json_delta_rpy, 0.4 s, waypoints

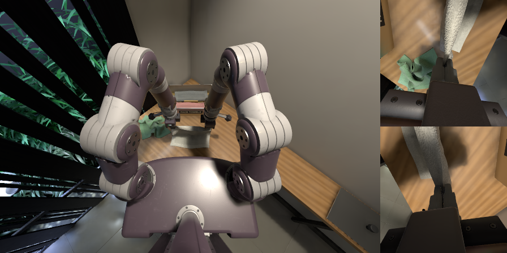R 367 -97 941, 1 0 -100, 100 0 1, 6. L 364 97 956, 0 0 -100, -100 0 0, 5. Base. Head 0 63. Camera 6 0 1658, 45 0 -89, 0 -100 0

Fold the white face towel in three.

{"right": {"position": {"x": 39.4, "y": -0.6, "z": -32.7}, "rotation": {"roll": -0.1, "pitch": -0.3, "yaw": 0.0}, "grip": 0.08}, "left": {"position": {"x": 39.7, "y": 0.0, "z": -33.5}, "rotation": {"roll": 0.0, "pitch": -0.2, "yaw": -0.1}, "grip": 0.01}, "base": {"forward": -0.1, "left": 0.0, "turn_left": 0.0}}
